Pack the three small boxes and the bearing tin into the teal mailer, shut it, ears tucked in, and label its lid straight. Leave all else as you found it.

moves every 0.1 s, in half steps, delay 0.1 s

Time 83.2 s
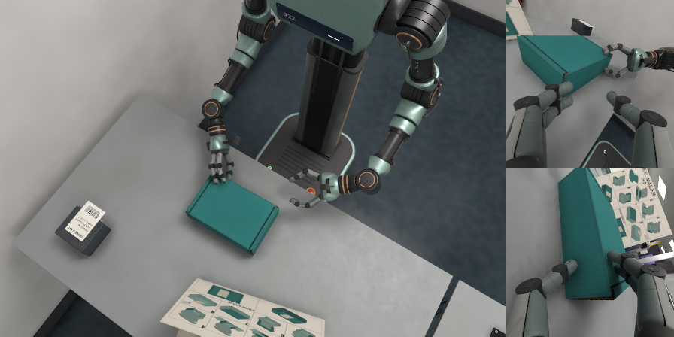C567 R463832384515537408462417460048t500473644i512533646m488544647e493773495 L521821368407536504493472596049t500533645i512468647m488468646e614769427

R492478494527498485500
R492466496535498478500
R492466498535500478500t500502500i500497499m500491499
R494482500523500487500t500494501i500503500m500497500
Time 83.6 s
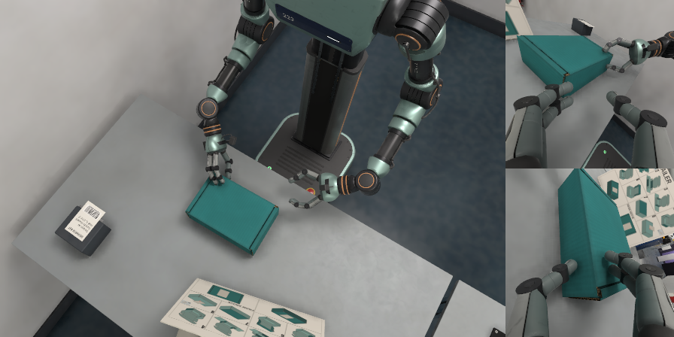C567 R462828383521551417454430445042t500473644i512529646m488534646e493773495 L520821368407536504493472596049t500533645i512468647m488468646e614769427

R498502500
R500520502498500500500t500494501
R498526498492500502500
R496530496488500507500m500498501
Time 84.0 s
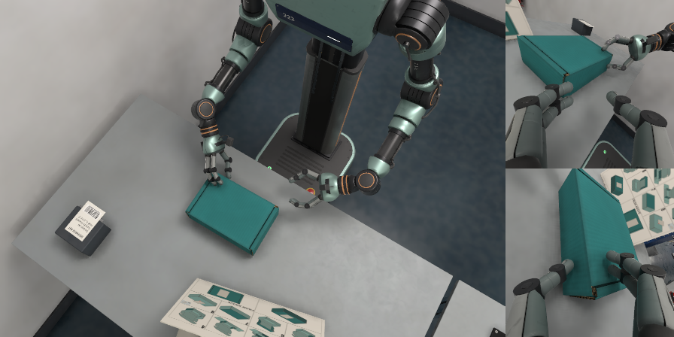C567 R462828383523555419452434442049t500467645i512532646m488536646e491773493 L521821368407536504493472596049t500533645i512468647m488468646e614769427

R494532492485500511500m500494500
R494530490483500511500m500490500
R494526490483500511500m500487500
R494520492483502511500m500483499
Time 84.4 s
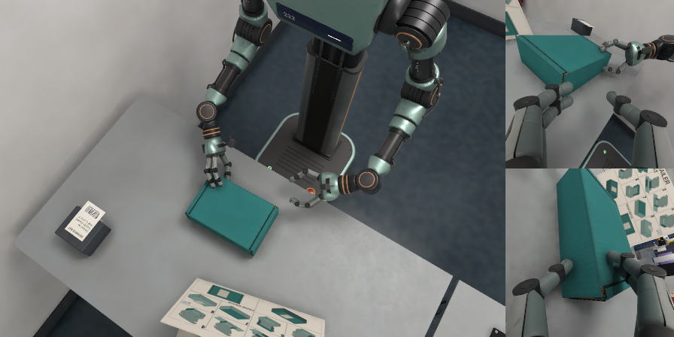C567 R461831381519545413458424451056t500466645i512533646m488545647e490773492 L521821368407536504493472596049t500533645i512468647m488468646e614769427

R494518496485502511500m500479499
R496516498490502508500m500477498
Rm500475498
Ri500498501m500473497
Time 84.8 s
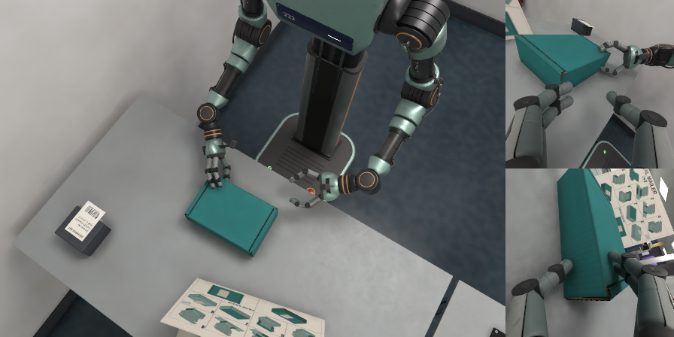C567 R461832381517538409462417459056t500465645i512534646m488544648e490773491 L521821368407536504493472596049t500533645i512468647m488468646e614769427

Rt500502501i500497500m500471496
R496510500m500470495
R498500510t500503501m500469494
R501486522t500504500m500468493
R504472532t500505500m500468492
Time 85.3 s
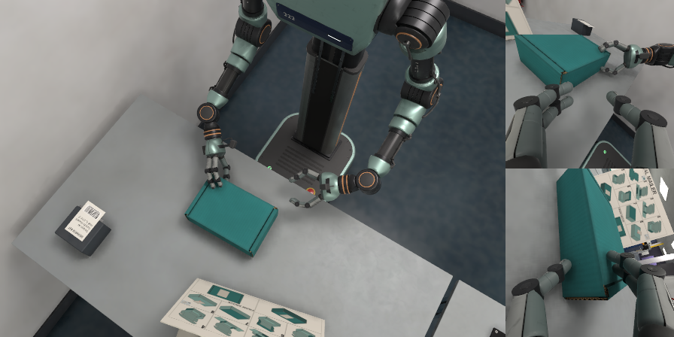C567 R460831381516538409462417459055t500464646i512532647m488540648e490773492 L521821368407536504493472596049t500533645i512468647m488468646e614769427

R502460540504502502500i500501500
R494436550508506506500t500500499
R485412557512508509500m500489496
R473404561517512511500m500513504
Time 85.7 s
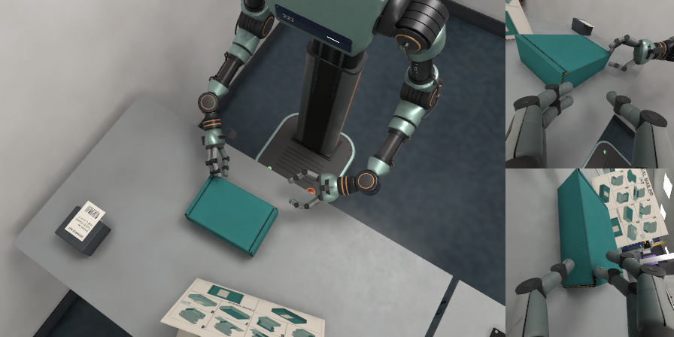C567 R460823387514542410463418456036t500468646i512532646m488511641e494772502 L520821368407536504493472596049t500533645i512468647m488468646e614769427

R461408566521518515500t500499500m500517506
R446436577523526517500m500519505
R432468585523532521500m500514502
R426498588519536521500
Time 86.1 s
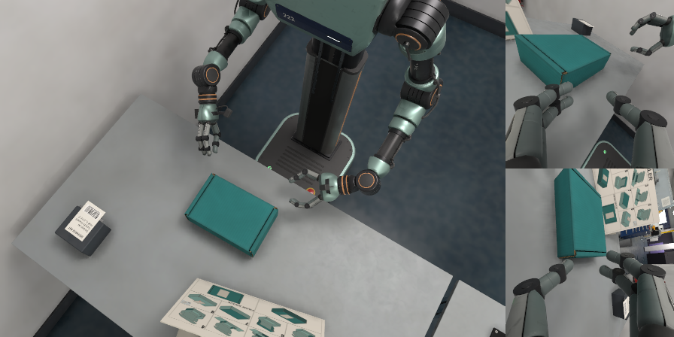C567 R452806401499555416466421449044t500467645i512532646m488524646e493768518 L521821368407536504493472596049t500533645i512468647m488468646e614769427

R424512584517538523500
R430518578517536521500
R439520567515530517500
R452518550511524513500
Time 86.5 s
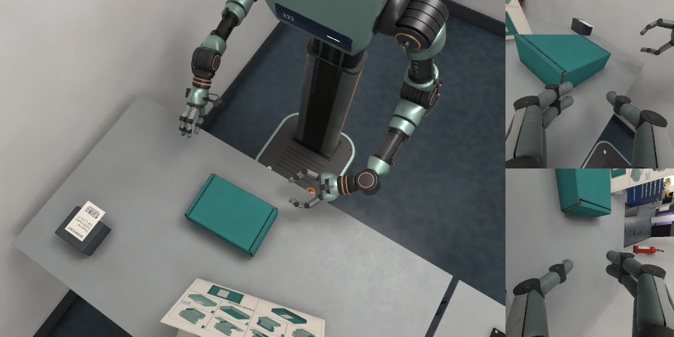C567 R436807418471563428465423447048t500467645i512532646m488532646e488762531 L520821368407536504493472596049t500533645i512468647m488468646e614769427

R466514538509518512500
R481508521
hold
hold
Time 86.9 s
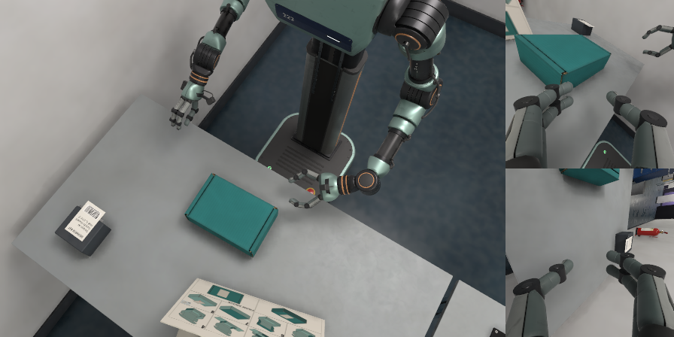C567 R428810426458564436464423447048t500467645i512532646m488532646e486759535 L520821368407536504493472596049t500533645i512468647m488468646e614769427

R502500502
hold
B499499505
B496497514
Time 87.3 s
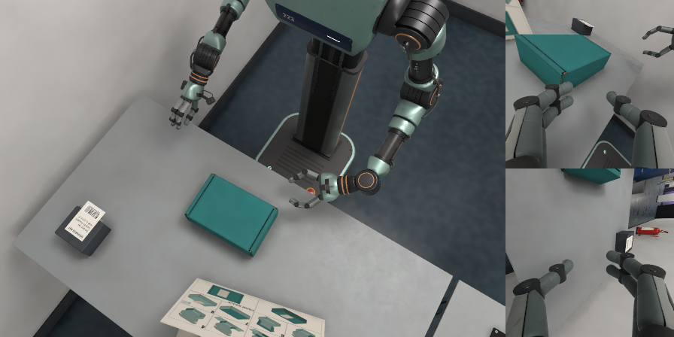C567 R428810426458564436464423447048t500467645i512532646m488532646e486759535 L520821368407536504493472596049t500533645i512468647m488468646e614769427

B493494525
B491491535
B488489545
B486487553
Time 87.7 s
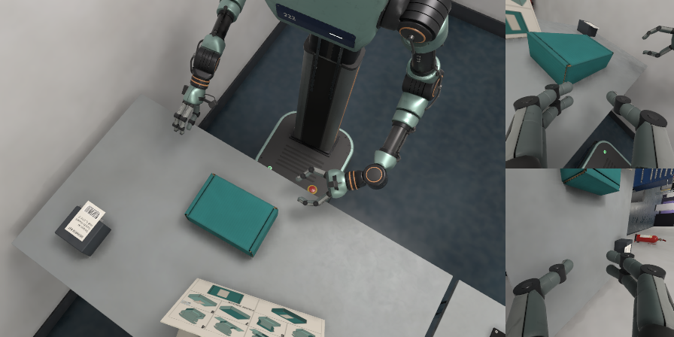C567 R432810421463564433469423444048t500467645i512532646m488532646e482759534 L528821370407536497486472595049t500533645i512468647m488468646e617769434

B484485562
B483483568
B481481575
B480480580
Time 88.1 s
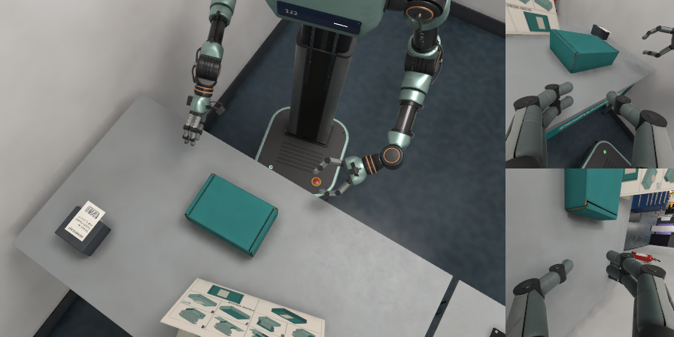C567 R440810410475564427479423440048t500467645i512532646m488532646e471759530 L545821377409536480469472591049t500533645i512468647m488468646e620769455

B479479584
B479479584
B479478586
B479478584
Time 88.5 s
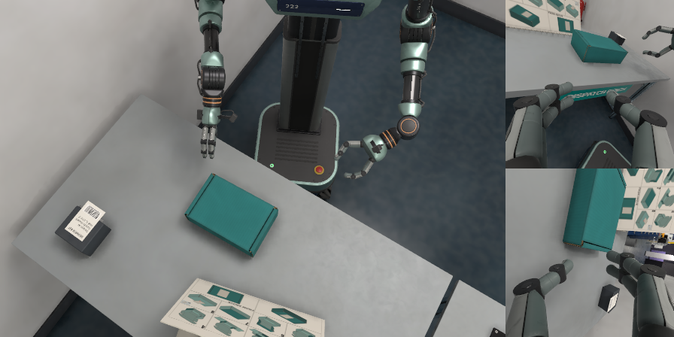C567 R455810398493564423494423436048t500467645i512532646m488532646e456759522 L564821391416536459448472581049t500533645i512468647m488468646e619769484

B480479582
B480479580
B481481576
B482482570
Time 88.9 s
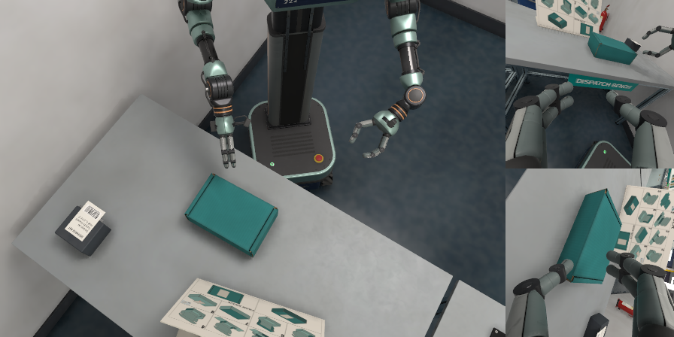C567 R471810390511564424509423437048t500467645i512532646m488532646e444759511 L579821408428536441431472567049t500533645i512468647m488468646e611769511

B484485562
B486487554
B489490544
B491491534
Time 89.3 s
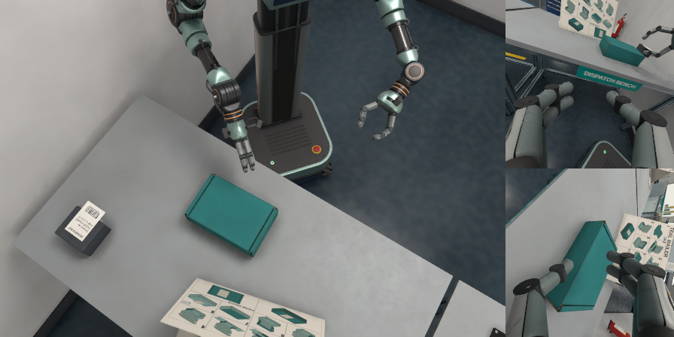C567 R484810387524564427519423439048t500467645i512532646m488532646e436759500 L587821423439536429421472554049t500533645i512468647m488468646e601769531

B494494525
B497497513
hold
hold
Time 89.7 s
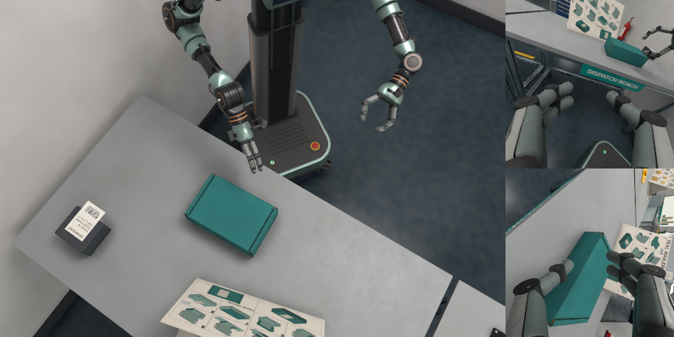C567 R489810386528564429523423440048t500467645i512532646m488532646e434759495 L590821428443536426418472549049t500533645i512468647m488468646e595769539

hold
hold
hold
R460496498498510502500t500503500i500497500m500497500
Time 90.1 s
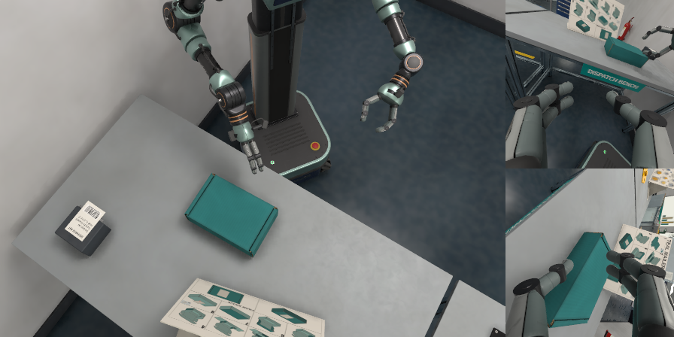C567 R489810386528564429523423440048t500467645i512532646m488532646e434759495 L590821428443536426418472549049t500533645i512468647m488468646e595769539

R418494494494520504500t500505500i500495500m500496500
R389492489492528504500
R381494488490530504500t500505500i500495500m500496500
R377496488490532504500t500504500i500496500m500496500
